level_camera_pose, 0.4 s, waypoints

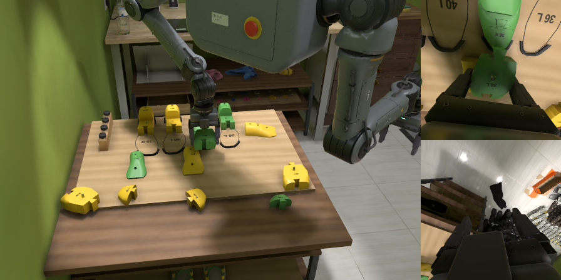R 602 730 1070, 0 100 0, 73 0 -68, 94. L -26 802 1208, 1 100 0, 100 -1 5, 80. Base. Camera 892, 0 55 83, 100 1 0
R651682518500600500573500432094 L493701552501600500600499505080 B500500500

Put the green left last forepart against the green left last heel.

L517702585501600500600499503070
